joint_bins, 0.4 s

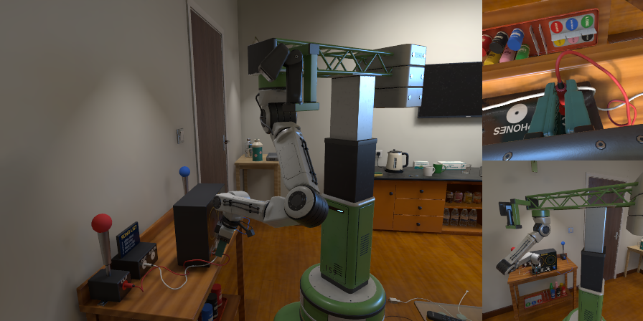R joints -68 56 136 131 -22 -69 -39, 533 -116 809, 26 -24 -94, 69 72 0, 12. Torso joints 520. Base. Camera 1013 786 1376, -54 -82 -20, -83 55 -3

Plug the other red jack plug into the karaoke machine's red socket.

132 125 123 124 125 127 130 1 128 128 128 128
